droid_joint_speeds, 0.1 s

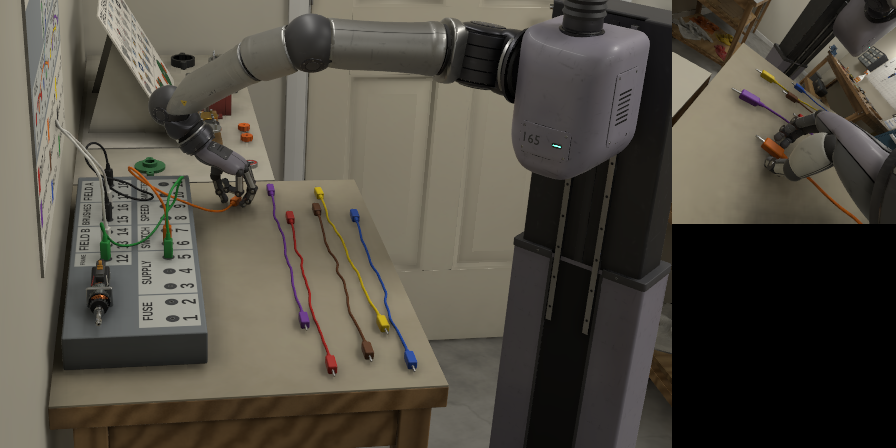R joints 101 36 -47 58 -144 94 -7, 288 -502 896, -13 -1 -99, -43 90 5, 23, tips 12 22 104, 20 57 105, 5 57 105, -8 34 55. Torso joints 817. Base. Camera 1588 753 1700, -71 -56 -42, -64 77 5

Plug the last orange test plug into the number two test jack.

[0.00, 0.00, 0.00, 0.00, 0.00, 0.00, 0.00, 0.78, 0.003, 0.044, -0.002, 0.000, -0.039, 0.000, -0.001, -0.056, 0.002, 0.000, 0.000, 0.000, 0.000, 0.000, 0.000, 0.00]
